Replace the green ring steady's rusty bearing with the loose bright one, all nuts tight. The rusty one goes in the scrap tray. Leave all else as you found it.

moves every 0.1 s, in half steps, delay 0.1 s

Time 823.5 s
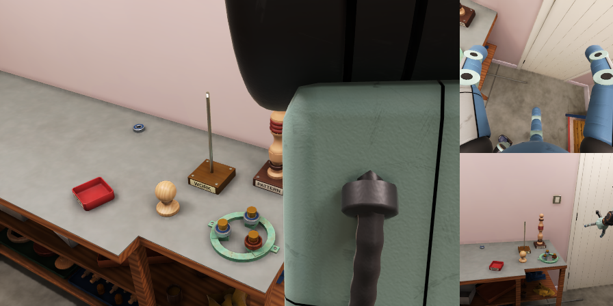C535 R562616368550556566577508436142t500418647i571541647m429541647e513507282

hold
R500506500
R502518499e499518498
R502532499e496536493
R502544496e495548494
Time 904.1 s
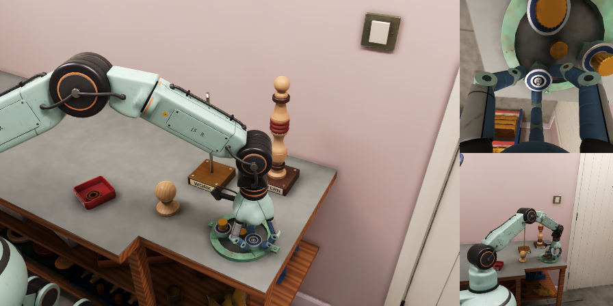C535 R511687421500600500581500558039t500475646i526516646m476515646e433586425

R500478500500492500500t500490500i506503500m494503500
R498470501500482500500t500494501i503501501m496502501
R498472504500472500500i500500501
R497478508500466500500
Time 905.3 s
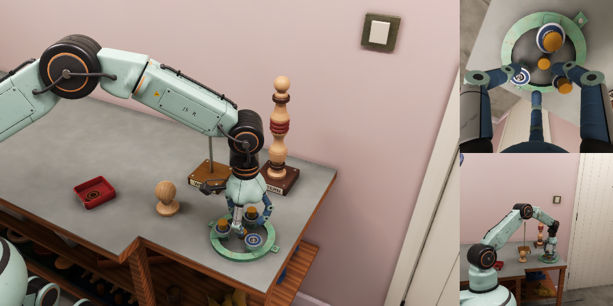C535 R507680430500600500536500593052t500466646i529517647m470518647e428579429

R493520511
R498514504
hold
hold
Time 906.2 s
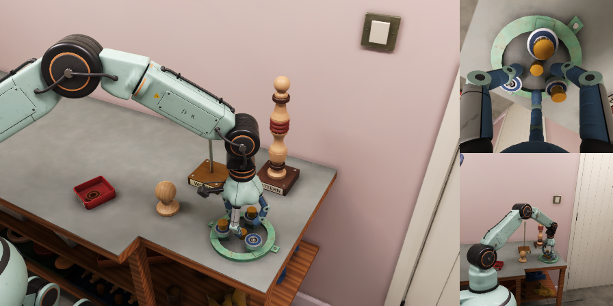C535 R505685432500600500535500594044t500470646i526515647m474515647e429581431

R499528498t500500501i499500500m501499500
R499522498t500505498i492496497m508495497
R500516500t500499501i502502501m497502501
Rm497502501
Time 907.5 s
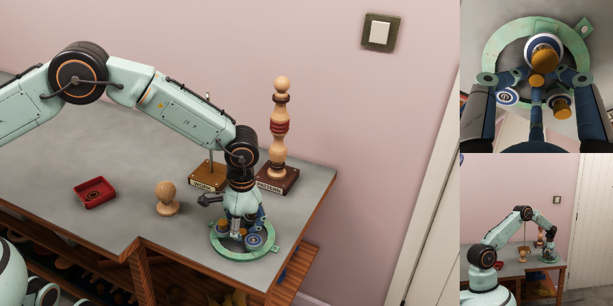C535 R505691432500600500535500594027t500479646i518511647m481512646e430583431

Rt500505500i495497500m504497500
Rt500505500i495497500m504497500
Rt500503498i495497497m504498498
Rt500511494i485491491m514492492
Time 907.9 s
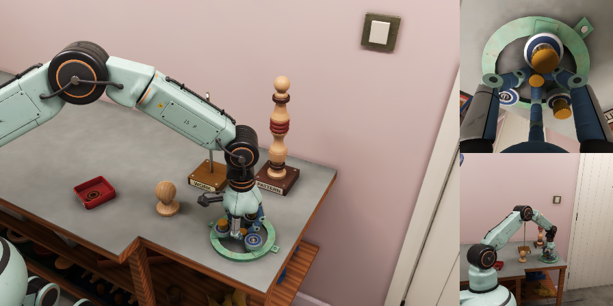C535 R505690432500600500535500594020t500483647i515509648m483510647e430583431

Rt500518490i477486484m523487485
Rt500521489i474485482m526485483
R500496500t500520489m525486483
R500482500
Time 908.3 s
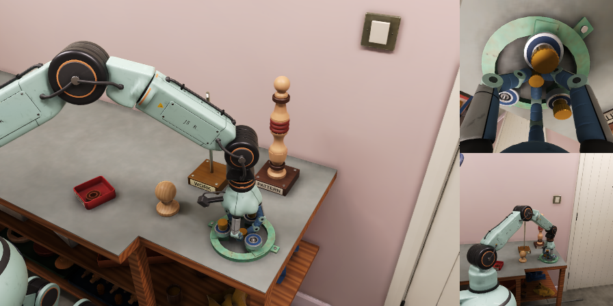C535 R505691432500600500535500594017t500484646i514508646m485509646e430583431

R500468500500498500500
R500460500500490500500
R500460500498482501500
R502468499498472501500
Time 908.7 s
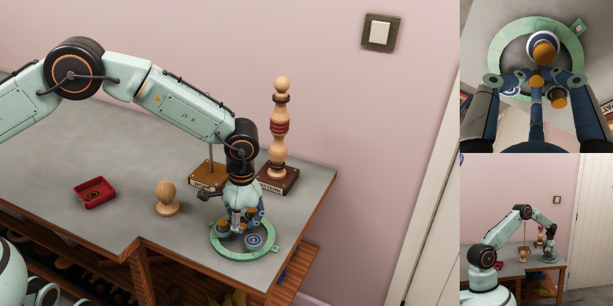C535 R505684432500600500530500595017t500484646i514508646m485509646e428579431

R500482500501466502500
R502488499501464502500
R502488499500464500500
R502490496500464500500
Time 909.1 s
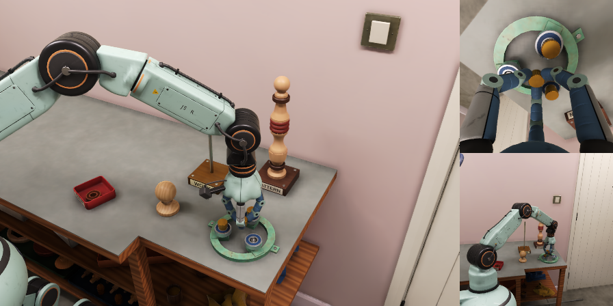C535 R505680432500600500509500600017t500484646i514508646m485509646e427579430

R503492495500464500500
R505494493500462500500
R505494493500462500500
R505496493500464500500
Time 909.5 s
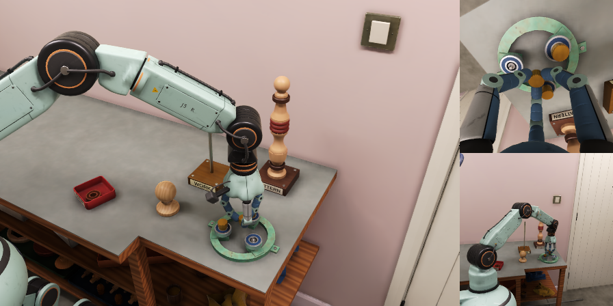C535 R506678430500600500477500597017t500484646i514508646m485509646e427578430

R503498492500464500500
R505500490500464500500
R505500490500464500500
R503500492500464500500
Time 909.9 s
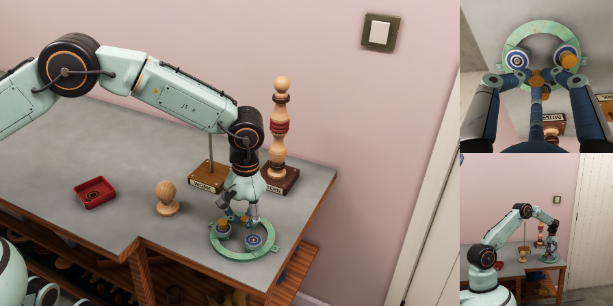C535 R507678429500600500455500589017t500484646i514508646m485509646e428579429

R505500493500464500500
R505500493500464500500
R506500492500464500500i475486482m524485483
R505498490500464500500
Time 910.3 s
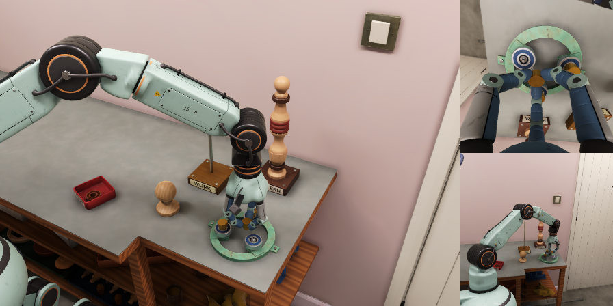C535 R508678427499600500430500571017t500484646i514508646m485509646e429580428

R505498490500464500500
R506500492502462499500
R506500492502462499500
R507500489500464500500
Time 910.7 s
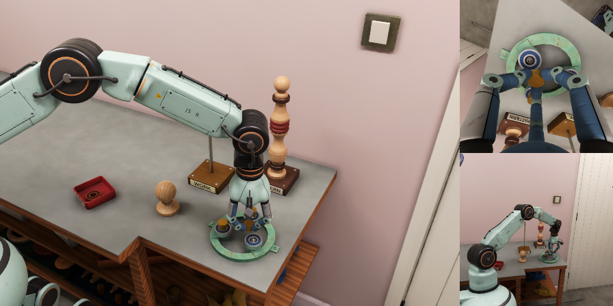C535 R509678425500600500414500552017t500484646i514508646m485509646e429580427

R505500488500466500500
R505500488500470500500
R507502489500476500500
R506508492500484500500
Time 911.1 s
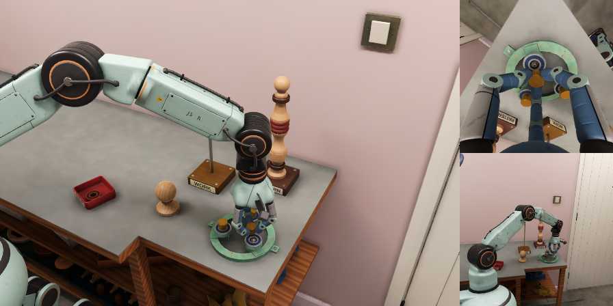C535 R511678422500600500404500526017t500484646i514508646m485509646e430582425

R505512493500492500500
R503508495
hold
hold
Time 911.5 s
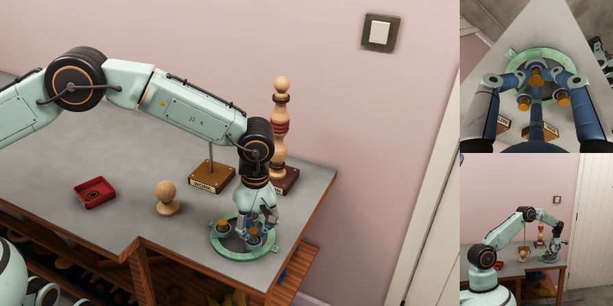C535 R512680421500600500402500521017t500484646i514508646m485509646e431584425

hold
R500504500
R499508498
R499508498
R500506500i475487483
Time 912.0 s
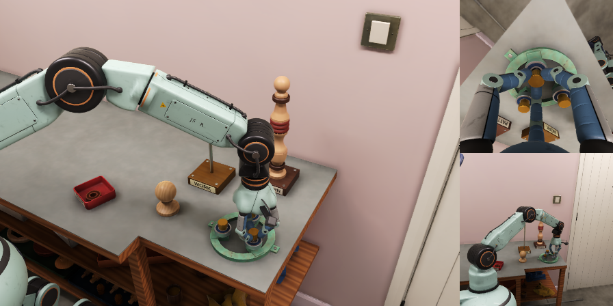C535 R512680421500600500402500521017t500484646i514508646m485509646e431584424

R500506500
R500506500500504500500
R500506500500520500500
R500506500500542500500
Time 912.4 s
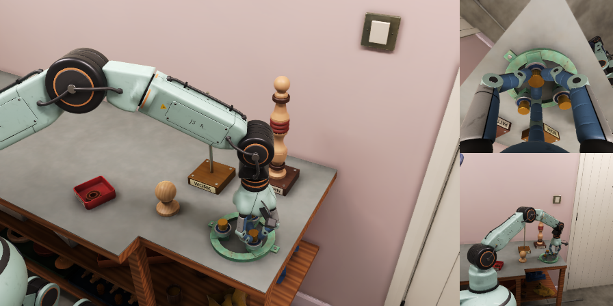C535 R512681421500600500403500524017t500484646i514508646m485509646e432584424

R500506500500574500500
R498506501498598501500
R498506501498610501500
R498506501500612500500
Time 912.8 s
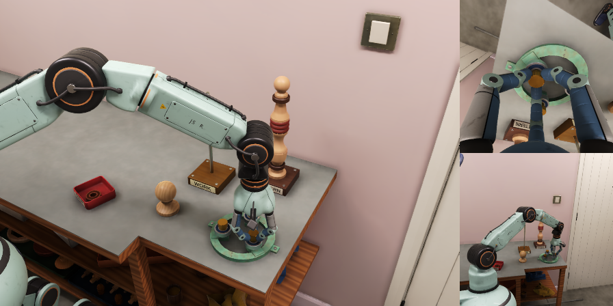C535 R511681421500600500425500566017t500484646i514508646m485509646e431584425

R498504501500612500500
R500504500500612500500
R500506500500614500500
R500504500500612500500
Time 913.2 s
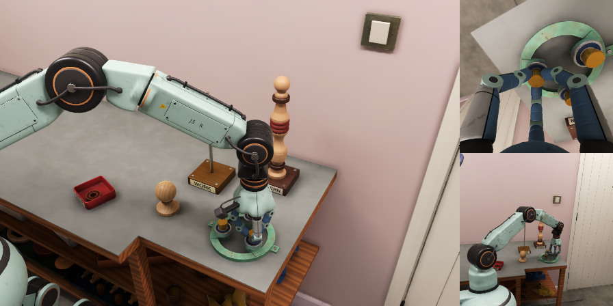C535 R511681421500600500509500600017t500484646i514508646m485509646e431584425

R501504502500612500500
R501504502500612500500
R500504500500614500500
R500504500500614500500
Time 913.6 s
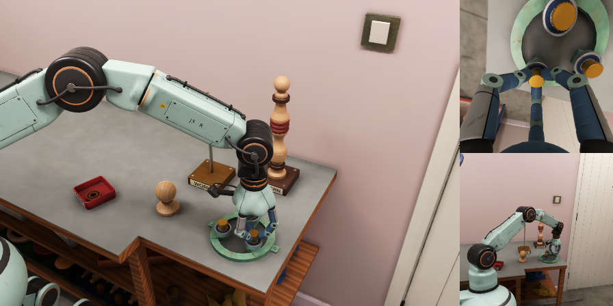C535 R511681421500600500580500560017t500484646i514508646m485509646e431584425

R501504502500612500500
R502504499500612500500
R502504499500614500500
R502504499500612500500
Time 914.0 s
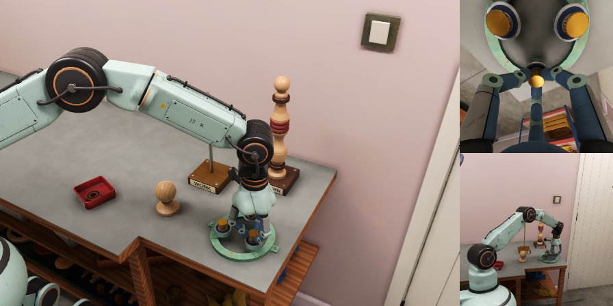C535 R511681421500600500600500491017t500484646i514508646m485509646e431584425

R502504499500612500500
R502504499500612500500
R502504499500614500500
R502504499500612500500
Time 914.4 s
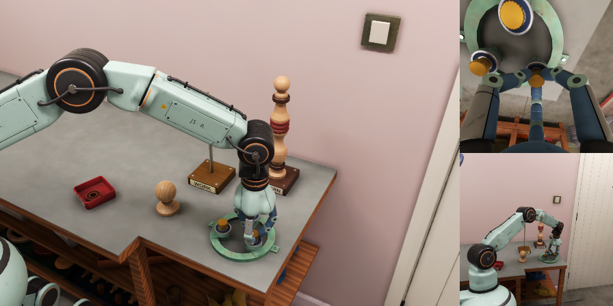C535 R512681421500600500560500420017t500484646i514508646m485509646e432585425

R500504497500614500500
R500504497500612500500
R499504498500614500500
R499504498500612500500
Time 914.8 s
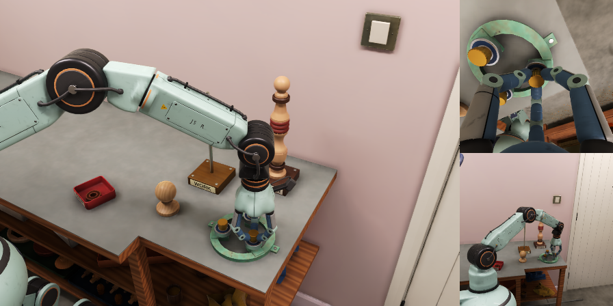C535 R512681421500600500471500404017t500484646i514508646m485509646e432584425

R499504498498612501500
R499504498498612501500
R499504498500606500500
R499504498500594500500
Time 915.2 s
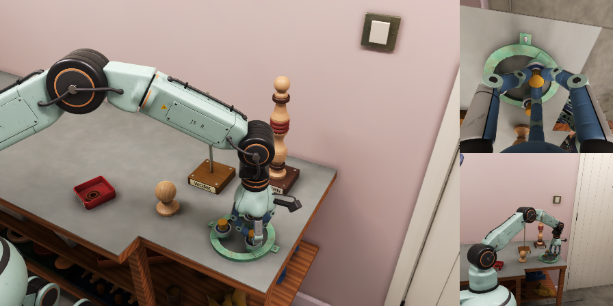C535 R512681421500600500414500448017t500484646i514508646m485509646e432585425

R500504500498558501500
hold
R500504500500504500500
hold
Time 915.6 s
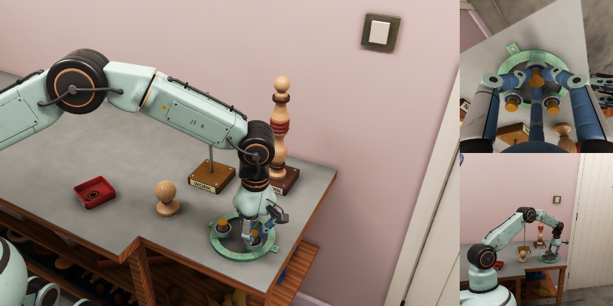C535 R512681421500600500400500490017t500484646i514508646m485509646e432585425

Rt500515492i480491488m519487488
R498502501t500505498i493497497m507495497
R498500501500496500500t500499500i501500500m499500500
R498500501500480500500t500497500i503501500m498502500
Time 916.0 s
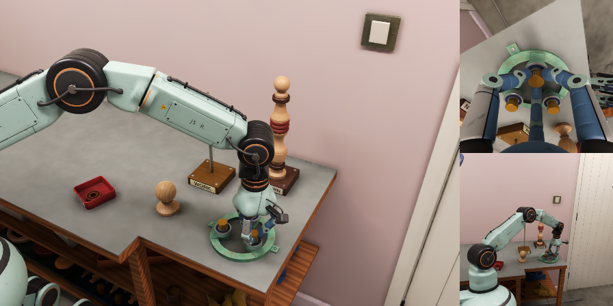C535 R512681421500600500400500491018t500484646i514508646m485509646e432584425

R498500501500458500500t500496500i504502500m496503500
R500500500500428500500t500495500i506503500m495503500
R500500500500402500500t500495500m497502500
R500500500500392500500t500497500i503502500
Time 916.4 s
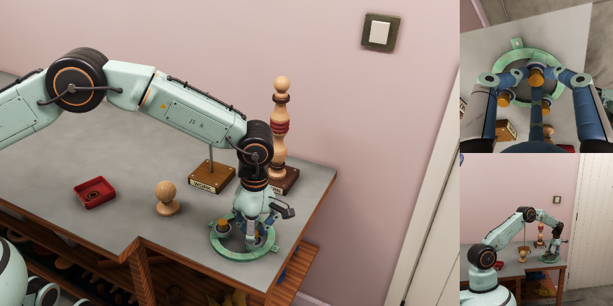C535 R511681421500600500408500460027t500479646i518510646m481511646e431584425

R500500500500390500500
R500500500500388500500
R500500500500386500500
R500500500500388500500
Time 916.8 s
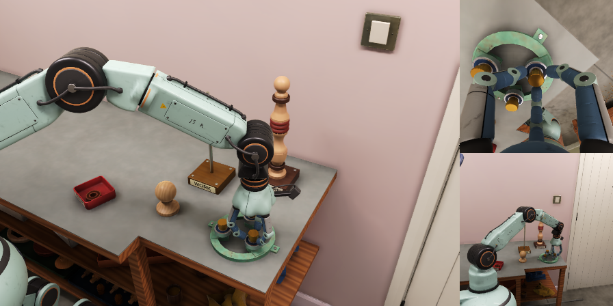C535 R511681421500600500478500403032t500476646i521512646m479512646e431584425

R500500500500390500500
R500500500501388502500
R500500500501388502500
R500500500500388500500
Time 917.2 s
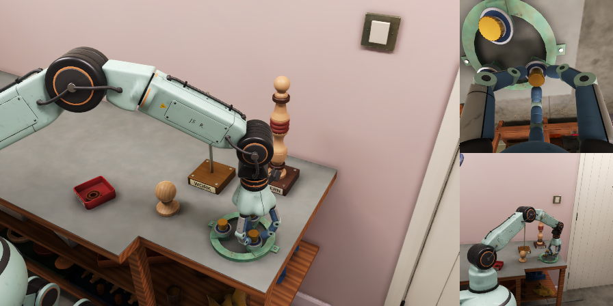C535 R511681421500600500548500412032t500476646i521512646m479512646e431584425

R500500500500390500500
R500500500500390500500
R500500500500390500500
R500500500500390500500
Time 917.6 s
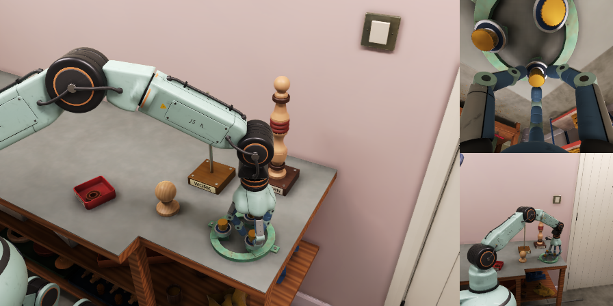C535 R511681421500600500599500487032t500476646i521512646m479512646e431584425

R500500500500388500500
R500500500500390500500
R500500500500388500500
R500500500500388500500
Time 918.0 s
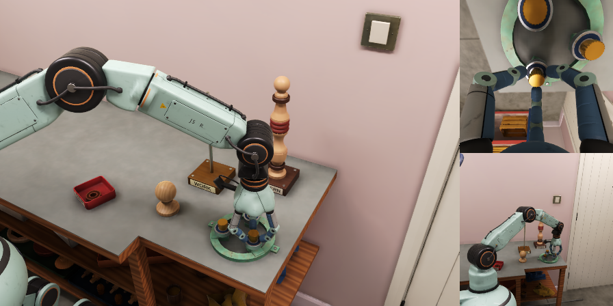C535 R511681421500600500582500557032t500476646i521512646m479512646e431584425

R500500500500388500500
R500500500498390501500
R500500500498388501500
R500500500500386500500
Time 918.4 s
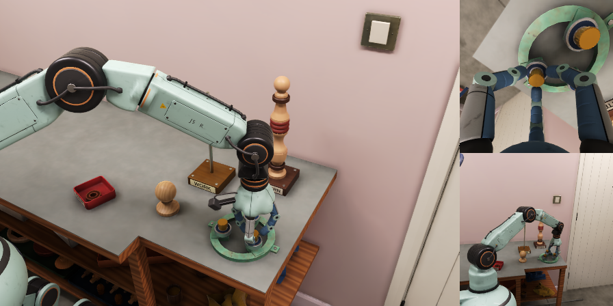C535 R511681421500600500514500599032t500476646i521512646m479512646e431584425

R500500500500388500500
R500500500500390500500
R500500500500390500500
R500500500500394500500
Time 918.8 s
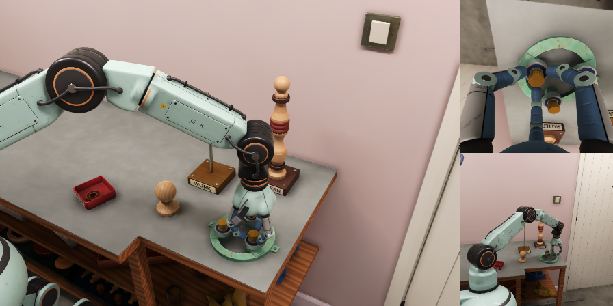C535 R511681421500600500428500569032t500476646i521512646m479512646e431584425

R500500500500406500500
R500500500500442500500
hold
hold
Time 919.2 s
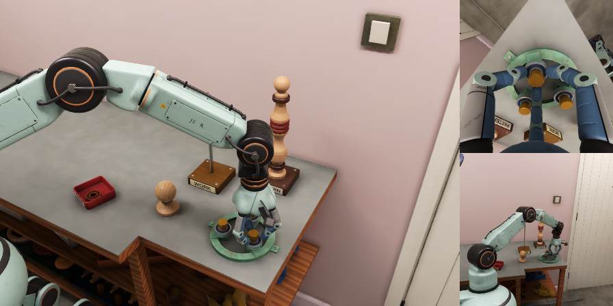C535 R511681421500600500402500521032t500476646i521512646m479512646e431584425

hold
Rt500504500i496498500m503498500
hold
R500500500501502502500t500504500i496498500
Rt500504500i496498500m503498500
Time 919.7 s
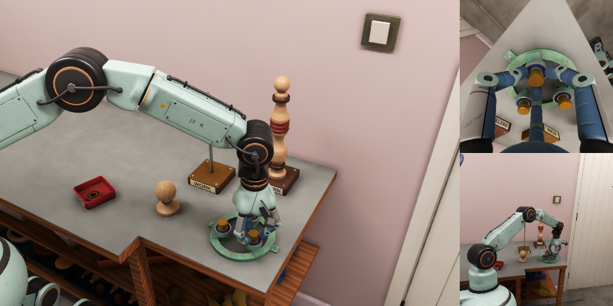C535 R511681421500600500402500521026t500479646i518511646m482511646e431584425

R500500500500502500500t500504500i496498500m503498500
R500500500500506500500t500504500i496497500m503498500
R500500500500520500500t500499500i498499500m499500500
R500502500500538500500t500507497i490494495m509495496
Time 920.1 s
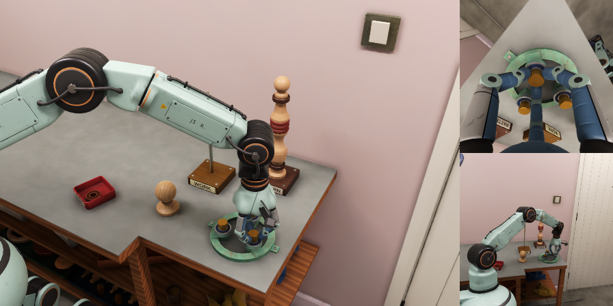C535 R512681421500600500403500524021t500482647i516509647m484510646e432584425

R500502500500568500500t500515492i481489488m519489489
R501500502500598500500t500516492i481489488m519489489
R500500500500610500500i480490488m518489489
R500500500499612498500t500517491i478489486m519487487
